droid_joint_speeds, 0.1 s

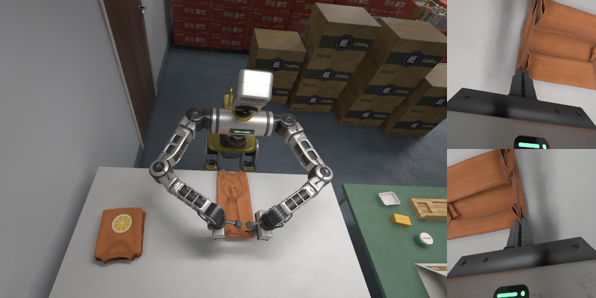R joints 79 28 -80 84 88 -83 -36, 501 -79 873, -1 23 -97, 100 0 -1, 3. L joints 83 26 -86 82 92 -79 -35, 503 62 871, 0 -23 -97, -100 0 0, 3. Torso joints 353. Base. Camera 838 -180 1892, -62 9 -78, 2 99 10

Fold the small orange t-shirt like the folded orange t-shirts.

[0.09, 0.20, 0.06, 0.52, 0.08, -0.12, 0.34, 1.00, 0.29, 0.27, -0.23, 0.59, 0.20, 0.17, 0.34, 1.00, -0.022, 0.000, 0.000, 0.00]
